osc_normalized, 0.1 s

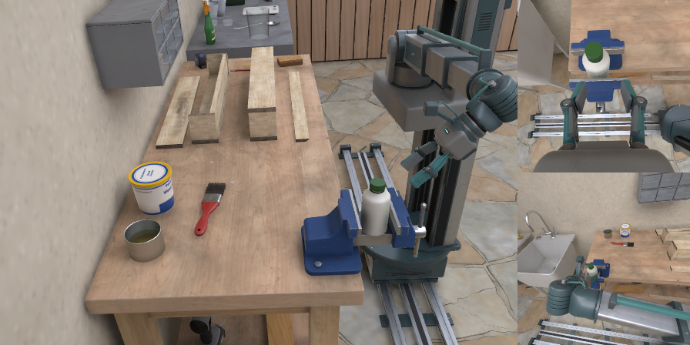R 354 745 204, 70 -8 -71, -12 -99 0, 54. Base. Camera 740 1537 776, -6 -83 -55, -99 11 -6

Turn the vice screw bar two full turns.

[-0.067, -0.009, -0.056, -0.014, -0.116, 0.000, 0.65, 0.000, 0.000, 0.000]
